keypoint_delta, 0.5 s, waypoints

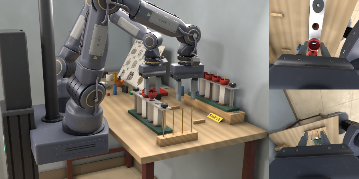R 184 343 1172, 0 100 0, -97 0 -24, 44. L 77 396 1442, 0 100 0, -91 0 -42, 44. Base. Camera 549, 0 26 97, 100 0 0

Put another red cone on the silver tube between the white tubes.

R500500500 L500515500508501504490501496
